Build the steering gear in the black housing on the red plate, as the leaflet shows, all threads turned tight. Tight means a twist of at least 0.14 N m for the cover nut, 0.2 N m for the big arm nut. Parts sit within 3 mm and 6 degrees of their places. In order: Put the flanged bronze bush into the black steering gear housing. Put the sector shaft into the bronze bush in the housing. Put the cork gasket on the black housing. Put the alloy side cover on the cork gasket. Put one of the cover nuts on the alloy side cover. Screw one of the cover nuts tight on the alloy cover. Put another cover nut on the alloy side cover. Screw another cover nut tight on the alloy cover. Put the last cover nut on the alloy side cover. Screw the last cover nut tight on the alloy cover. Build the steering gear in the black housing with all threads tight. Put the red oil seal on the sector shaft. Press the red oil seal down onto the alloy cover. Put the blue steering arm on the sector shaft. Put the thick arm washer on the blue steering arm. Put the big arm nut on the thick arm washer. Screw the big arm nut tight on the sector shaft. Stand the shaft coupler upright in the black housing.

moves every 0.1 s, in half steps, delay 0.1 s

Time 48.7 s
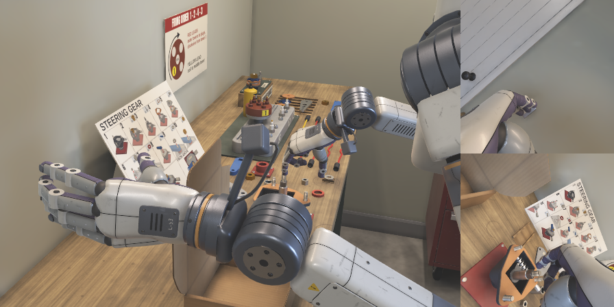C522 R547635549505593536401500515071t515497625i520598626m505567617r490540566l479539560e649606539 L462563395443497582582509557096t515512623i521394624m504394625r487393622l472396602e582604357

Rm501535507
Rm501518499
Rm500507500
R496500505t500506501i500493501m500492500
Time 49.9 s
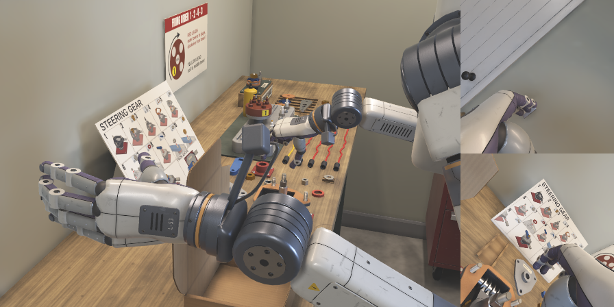C522 R531633567476592530409468526058t515511624i523584625m506584625r490541566l479539559e646608537 L462563395443497582582509557096t515512623i521394624m504394625r487393622l472396602e582604357

R448508561495516534500t500501500i500499500m500499500r500499500l500499500
R444512568494518528500t500505500i500497500m500497500r500500499l500500499
R436516575493522520500t500498500i500499500m500499500r500500501l501500501
R431524578490524510500
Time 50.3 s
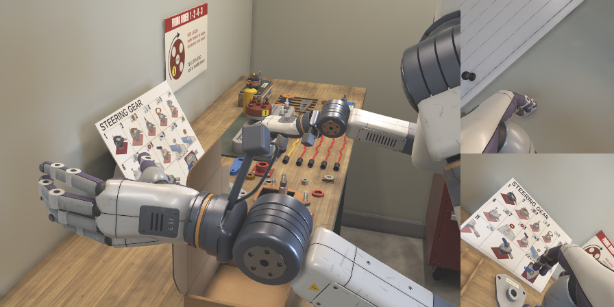C522 R519635581461587530421452538051t515515624i523582625m506581625r490540565l478539559e636613533 L462563395443497582582509557096t515512623i521394624m504394625r487393622l472396602e582604357

R433530572485526497500r500500501
R441532564482524487500
R450534555479520478500
R456540547476518475500
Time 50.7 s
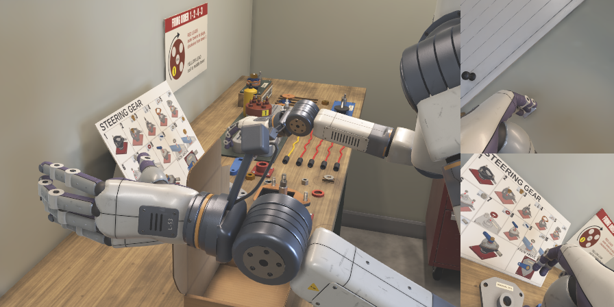C522 R507643594472593524426463556054t515513624i523582625m506581625r490540566l479539559e614613535 L462563395443497582582509557096t515512623i521394624m504394625r487393622l472396602e582604357

R463544540474518474500
R467550535473518476500
R473556530475516477500
R480560520476514478500
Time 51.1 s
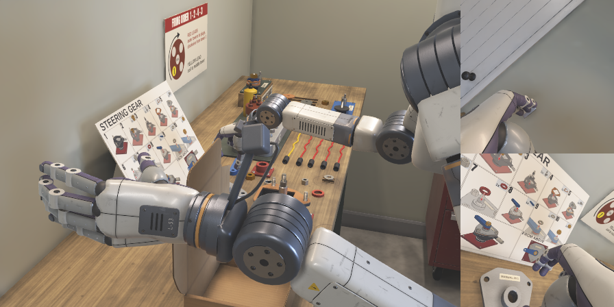C522 R501653601491599508429488569054t515513624i523582625m506581625r490540566l479539559e595605540 L462563395443497582582509557096t515512623i521394624m504394625r487393622l472396602e582604357

R488560513483510483500
R494552508490506490500
R499534502
hold
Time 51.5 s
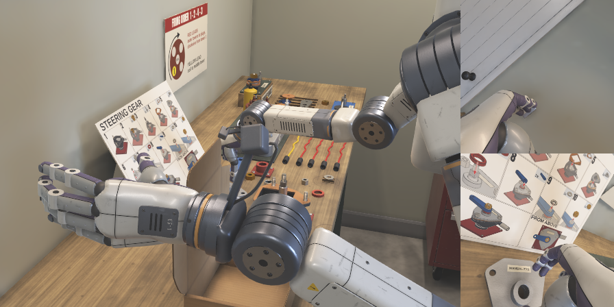C522 R499663602500600499432500573054t515513624i523582625m506581625r490540566l479539559e585600542 L462563395443497582582509557096t515512623i521394624m504394625r487393622l472396602e582604357

hold
hold
hold
R500518503501500498500
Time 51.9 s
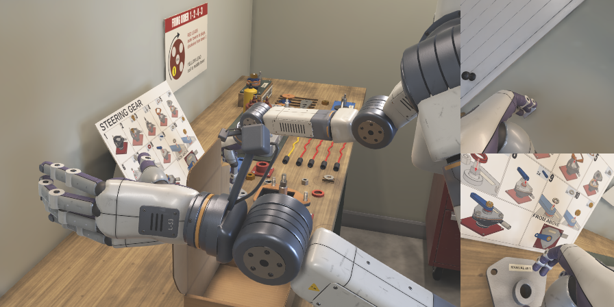C522 R499663602500600500432500573054t515513624i523582625m506581625r490540566l479539559e585600542 L462563395443497582582509557096t515512623i521394624m504394625r487393622l472396602e582604357

R500534503
R500540500
R500530500
R501520498
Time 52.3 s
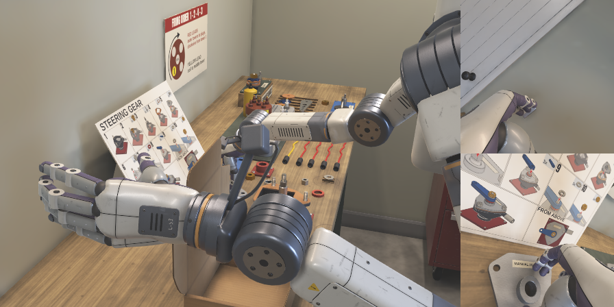C522 R499670603500600500432500573054t515513624i523582625m506581625r490540566l479539559e582598542 L462563395443497582582509557096t515512623i521394624m504394625r487393622l472396602e582604357

hold
hold
Rt500505500i500495500m500495500
hold
Rt500505500i500495500m500495500
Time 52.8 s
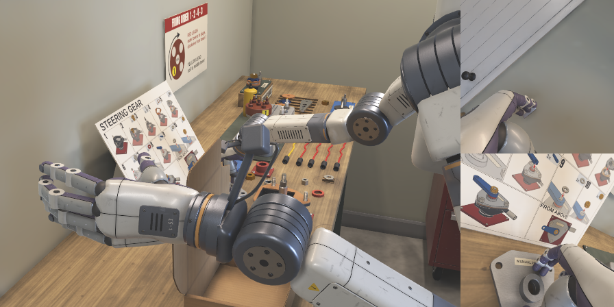C522 R499671602500600500432500573050t515515624i523579625m506579625r490540566l479539559e582598542 L462563395443497582582509557096t515512623i521394624m504394625r487393622l472396602e582604357

Rt500504500i500495500m500495500
Rt500504500i500495500m500495500
Ri500495500m500495500
Rt500504500i500495500m500495500
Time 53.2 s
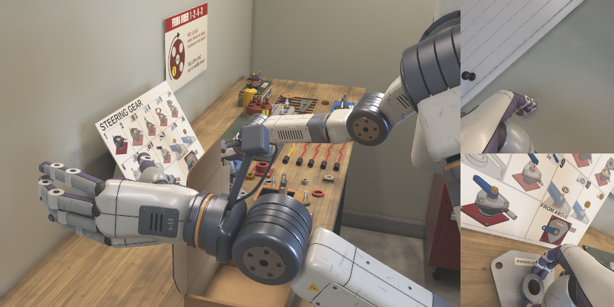C522 R499671602500600500432500573038t515519624i523573626m506573625r490540566l479539559e582598542 L462563395443497582582509557096t515512623i521394624m504394625r487393622l472396602e582604357

Ri500498500m500498500
Rt501515497i500493498m500494498r500500498l500500498
R500500500t502525493i499489497m500489496r500500497
Rt503528491i499487496m500488495l501500497
Rt503529491i498485496m500486495r500500497
Rt503528492r500500497l501501497
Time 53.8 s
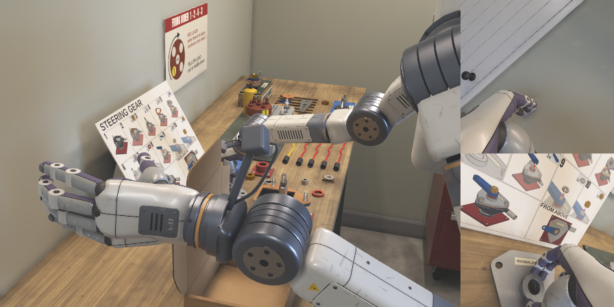C522 R499671602500600500432500573034t515522624i524571625m506571625r490540563l479539557e582598542 L462563395443497582582509557096t515512623i521394624m504394625r487393622l472396602e582604357

Rt502520495i499488498m500489497
Rt502519495i499489498m500490497r500500497l500500498
Rt502520495l500500498
R500488500r500501497l500500498
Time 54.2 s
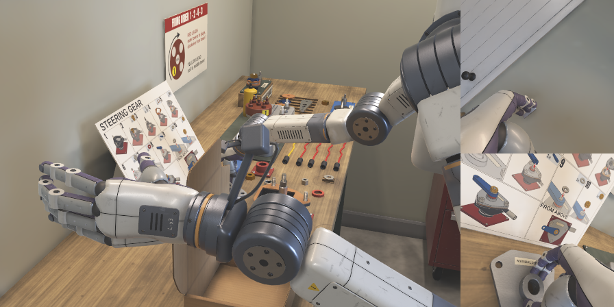C522 R499671602500600500432500573034t515522624i524571625m507571625r490540560l479540554e582598542 L462563395443497582582509557096t515512623i521394624m504394625r487393622l472396602e582604357

R500468500
R504440495t502522495l500501499
R511412488t502524493i498487497m499488496r499501498l500501499
R522396476500498500500t503527492i498485496m499487495
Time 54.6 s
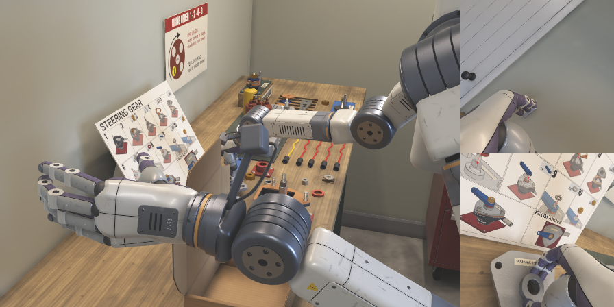C522 R500661601500600500432500573034t515522624i524571625m507571625r490541557l479541552e587601541 L461563395443497582582509557096t515512623i521394624m504394625r487393622l472396602e582604357

R531394463t503528491m499486495r500501499l500501499
R542406449r500502499
R550414438
R560426427e563530481
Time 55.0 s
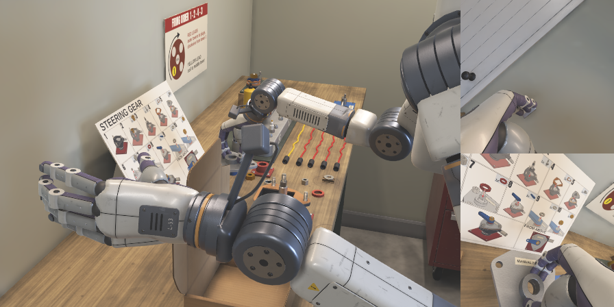C522 R508641592500600501431500573034t516522624i524571625m506570625r490543556l478542551e598608538 L462563395443497582582509557096t515512623i521394624m504394625r487393622l472396602e582604357

R565438421e564528480
R568450416
R571460413500498497500
R571474413
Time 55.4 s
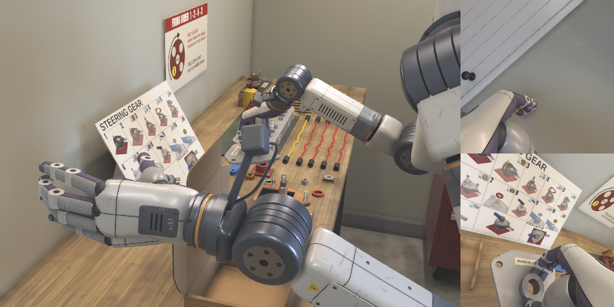C522 R522630576500600501431499573034t516522624i524571625m506570625r490543556l478542551e612613533 L462563395443497582582509557096t515512623i521394624m504394625r487393622l472396602e582604357

R573486410
R566504419
R549522439
R530536462
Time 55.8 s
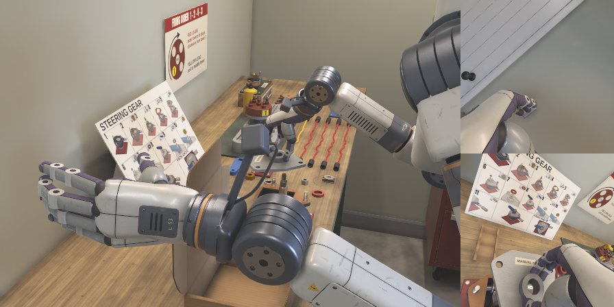C522 R535631560501600501431500572034t516522624i524571625m506570625r490543556l478542551e625617524 L462563395443497582582509557096t515512623i521394624m504394625r487393622l472396602e582604357

R512544484
R502538497
R500522500
hold
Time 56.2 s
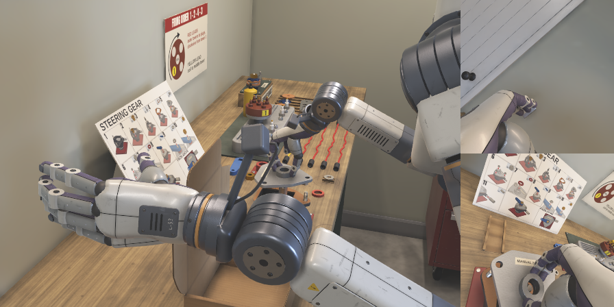C522 R537638558501600501431500572034t516522624i524571625m506570625r490543556l478542551e629618521 L462563395443497582582509557096t515512623i521394624m504394625r487393622l472396602e582604357

hold
hold
R501500498498496506500
R503502500496494509500t501528492i498484496
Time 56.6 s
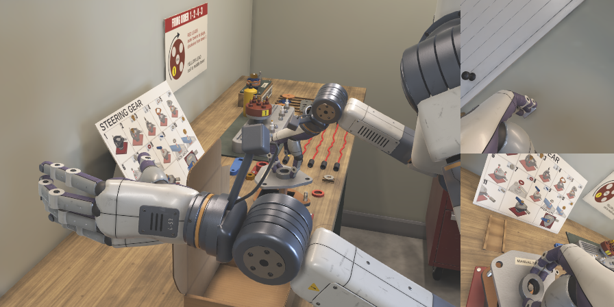C522 R537638558500600500430500572034t516522624i524571625m506570625r490543556l478542551e630618521 L462563395443497582582509557096t515512623i521394624m504394625r487393622l472396602e582604357

R503510500
R502516501
R500526500
R501530498
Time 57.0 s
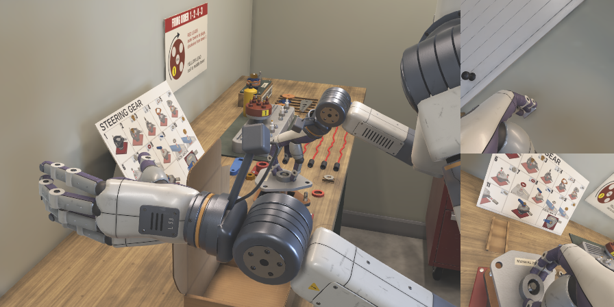C522 R537641558497600499429499570034t515522624i524571625m506570625r490543556l478542551e632618520 L462563395443497582582509557096t515512623i521394624m504394625r487393622l472396602e582604357

R501532498
R500530500
R500530500
R501528498
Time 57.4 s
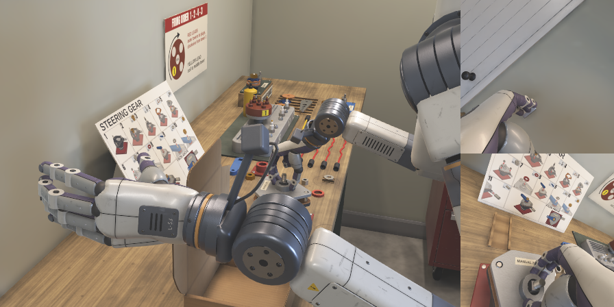C522 R537648558497600499429499570034t515522624i524571625m506570625r490543556l478542551e634618518 L462563395443497582582509557096t515512623i521394624m504394625r487393622l472396602e582604357

R501518498
hold
hold
R500500500t501521494i498488497m500490497
Rt500507499i499496499m500496499
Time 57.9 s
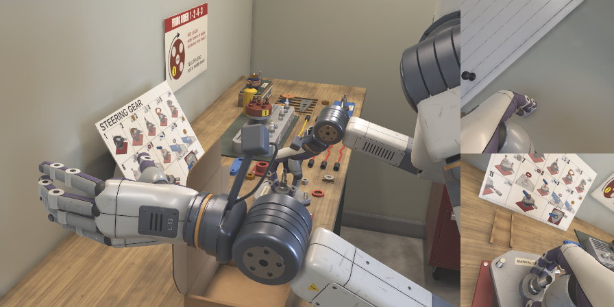C522 R537650558497600499429499570035t515521624i524572626m506571625r490543556l478542551e634618518 L462563395443497582582509557096t515512623i521394624m504394625r487393622l472396602e582604357

Rt500499500i500501500m500501500
Rt500497500i500503500m500503500
Rt500495500i500505500m500505500
Rt500491500i500510500m500510500r500498504l500499504
Rt500493500i500507500m500507500r500499503l500499503
Rt500497500i500503500r500498507l501498506
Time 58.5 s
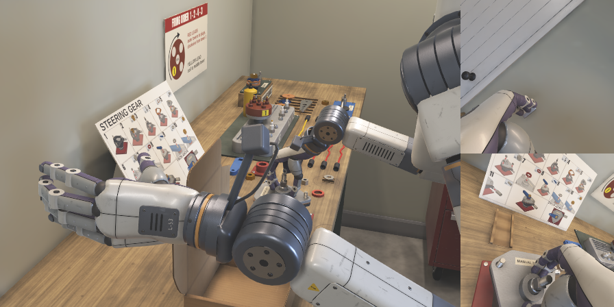C522 R537651558497600499429499570050t515514625i524579626m506579625r490542558l478541553e634618518 L462563395443497582582509557096t515512623i521394624m504394625r487393622l472396602e582604357

Rr500499504l500499503
Rr500500504l500500503
R500498500r500500502l500500502
R500484500r500499503
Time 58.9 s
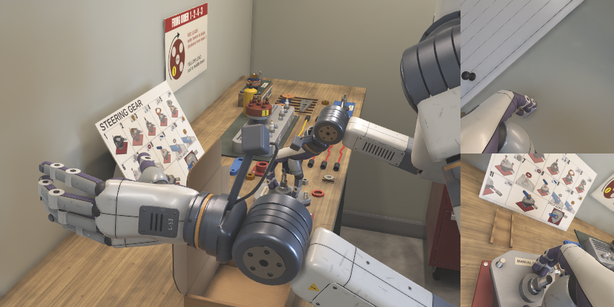C522 R537651558497600499429499570053t515513624i524581626m506580625r490541563l478540557e634618518 L462563395443497582582509557096t515512623i521394624m504394625r487393622l472396602e582604357

R500466500r500500502
R500448500r500500502l501500501
R500438500r500500501
R500440500
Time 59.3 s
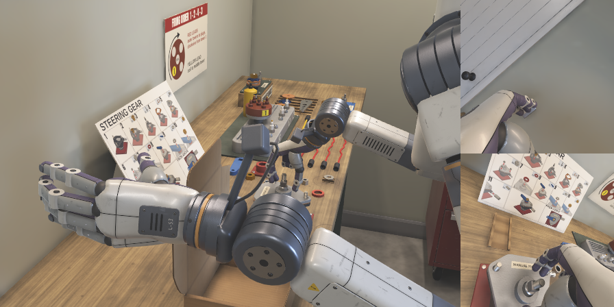C522 R537643558497600499429499570053t515513624i524580626m506580625r490541566l479540559e632618520 L462563395443497582582509557096t515512623i521394624m504394625r487393622l472396602e582604357

R500452500
R500474500
hold
hold
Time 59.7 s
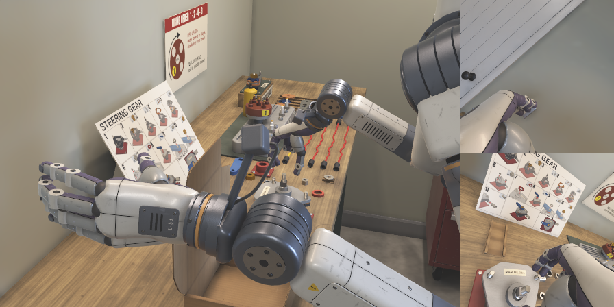C522 R537635558497600499429499570053t515513624i524580626m506580625r490540566l479540559e630618521 L462563395443497582582509557096t515512623i521394624m504394625r487393622l472396602e582604357

hold
Ri500501500m500499500
Rt500494501i498507501m500490497
Rt500485501i495517501m499471479
Rt500479499i494520499m500465460
Rt500481498i494517497m501477460
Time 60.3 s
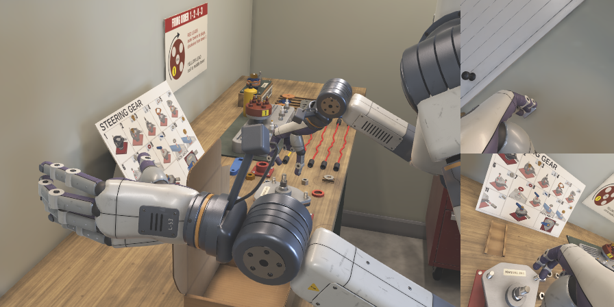C522 R537635558497600499429499570059t515503626i521594627m505559613r490540566l479540559e630618521 L462563395443497582582509557096t515512623i521394624m504394625r487393622l472396602e582604357

Ri496508497m501491474
Rm501499488
Rm500499493
hold
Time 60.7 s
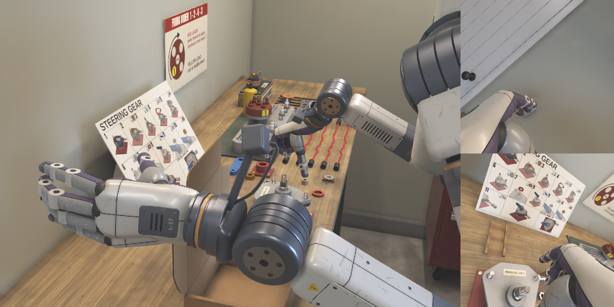C522 R537635558497600499429499570071t515488623i516605624m506544578r490540566l479540559e630618521 L462563395443497582582509557096t515512623i521394624m504394625r487393622l472396602e582604357

Rt500504501i499497501
R509506519503500502500t500516502i499482502
R519514546508502506500t500516501
R532526572516506512500t500512500i500487500
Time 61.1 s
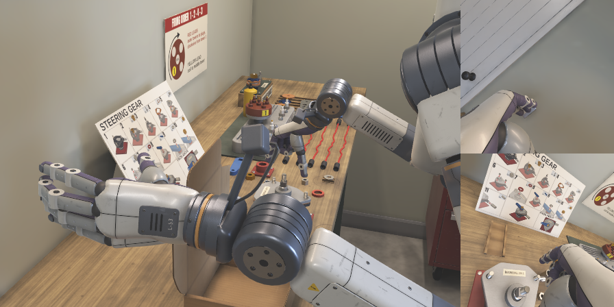C522 R538635560496600500429497570056t515497625i515594626m506543574r490540566l479540559e633617522 L462563395443497582582509557096t515512623i521394624m504394625r487393622l472396602e582604357

R540534588523510519500t500509499i501491499
R544538596526514522500t500512500i500490500e565488488
R546540600526514522500t500514500i500488500
R543542600517514515500t500512500i500488500
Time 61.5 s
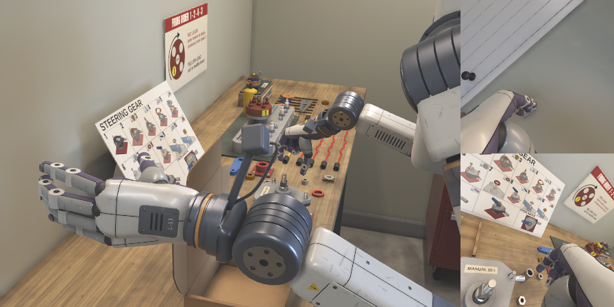C522 R545642579485598516436478574035t515512624i515580625m506543574r490540566l479540559e645615521 L462563395443497582582509557096t515512623i521394624m504394625r487393622l472396602e582604357

R542544602505514506500t500509500i500495500
R538544604492514497500t500503500i500495500
R537546606481514489500t500502500i500497500
R535550602472514480500t500500499i500498500
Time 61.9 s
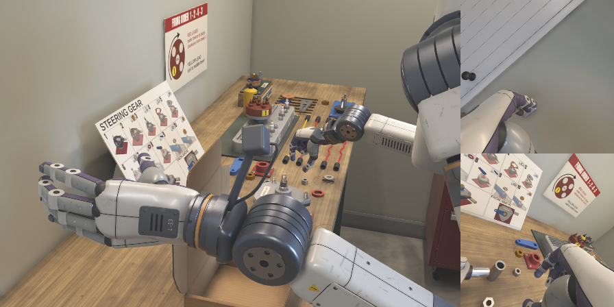C522 R553651600484597518444476579021t515522624i515572625m506543574r490540566l479540559e645612530 L462563395443497582582509557096t515512623i521394624m504394625r487393622l472396602e582604357

R531554597470512476500t501508498i501491498m500501499r500500499l500500499
R525554575477510481500t500501500i500498500m500501500r500499500l500499500
R518550550487506488500t501507499i501492498m500500499r500500499l500500499
R511536523t499497501i499503501
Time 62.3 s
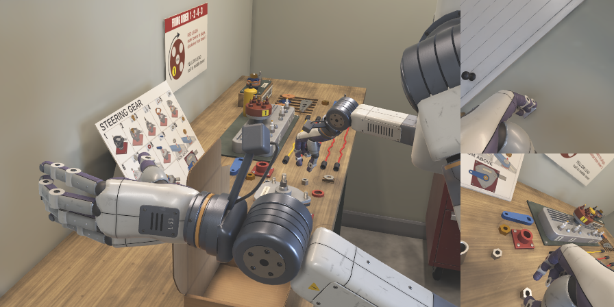C522 R559662617498600501448498586015t515525624i516567625m506544574r490540566l479539559e636607543 L462563395443497582582509557096t515512623i521394624m504394625r487393622l472396602e582604357

Rt499499501m500500501r500501500l500500501
Rt499497501r500500501
R500500500500500500500
hold
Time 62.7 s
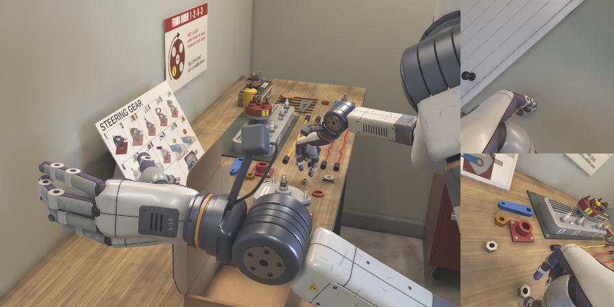C522 R560665619500600500449500586017t515524624i515569626m506544574r490540566l479539559e635607544 L462563395443497582582509557096t515512623i521394624m504394625r487393622l472396602e582604357

hold
R500518500
R500534500
R501540498
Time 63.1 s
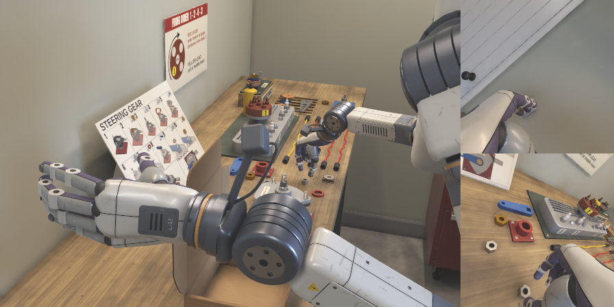C522 R560668619500600500449500586017t515524624i515569626m506544574r490540566l478539560e634607544 L462563395443497582582509557096t515512623i521394624m504394625r487393622l472396602e582604357

R500534500
R498520499
hold
R500500500
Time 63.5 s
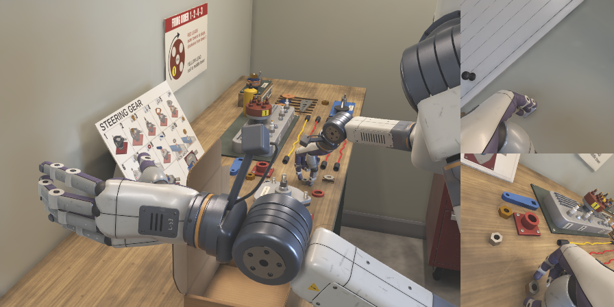C522 R560673619500600500449500586017t515524624i515569626m506544574r490540566l478539560e633608543 L462563395443497582582509557096t515512623i521394624m504394625r487393622l472396602e582604357

Rt500506500i500494500
hold
Rt500506500i500494500
Rt500505500i500494500
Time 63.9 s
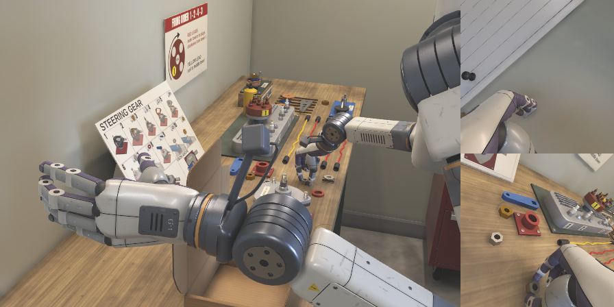C522 R560673619500600500449500586009t515530624i515564626m506544574r490540566l478539560e633608543 L462563395443497582582509557096t515512623i521394624m504394625r487393622l472396602e582604357

Rt500504500i501494500
Rt500501499i500497499
Rt501506498i501493498m500500499r500500499l500500499
Rt502512496i502489496m500500497r500500497l501500497
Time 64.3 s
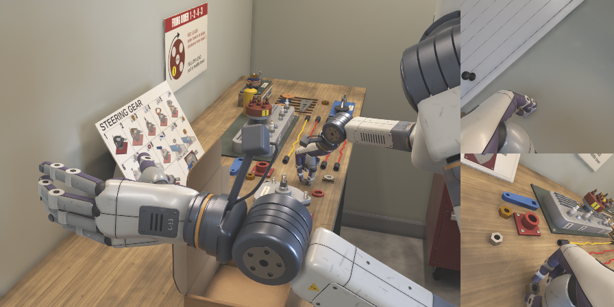C522 R560673619500600500449500586007t515530624i515561626m506544574r490540566l478539560e633608543 L462563395443497582582509557096t515512623i521394624m504394625r487393622l472396602e582604357

Rt502515495i503487495
Ri502487495m500500497r500500497l501501497
Rt501515496i502486495m500500497r500500497l501501497
Rt501514496m500500497r500500497
